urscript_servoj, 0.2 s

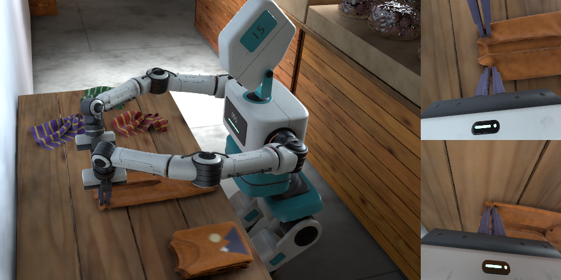R joints 97 13 -99 49 -63 77 -58, 613 -50 820, 1 35 -94, -100 0 -1, 6. L joints 98 15 -102 50 -61 77 -58, 613 66 819, 1 -34 -94, -100 0 -1, 9. Torso joints 202. Base. Camera 729 1347 1864, -29 -79 -53, -95 31 6
servoj([1.7012, 0.2314, -1.7363, 0.8469, -1.0939, 1.3512, -1.0056]) # right
rq_move(242) # right
servoj([1.7189, 0.2703, -1.7740, 0.8777, -1.0646, 1.3402, -1.0176]) # left
rq_move(237) # left
set_torso([0.202])
set_base([0.000, 0.000, 0.0000])

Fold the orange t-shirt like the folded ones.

servoj([1.6971, 0.2377, -1.7399, 0.8638, -1.0942, 1.3512, -0.9950]) # right
rq_move(246) # right
servoj([1.7156, 0.2763, -1.7764, 0.8898, -1.0651, 1.3388, -1.0126]) # left
rq_move(238) # left
set_base([0.000, 0.000, 0.0001])
